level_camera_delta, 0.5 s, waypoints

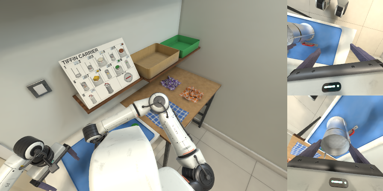R -222 710 373, 5 94 34, -99 0 14, 112. L -397 662 199, 0 100 0, -40 0 -92, 128. Base. Camera 900, -3 69 73, 100 5 0

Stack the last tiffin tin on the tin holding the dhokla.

R501505500500500500494 B500500500
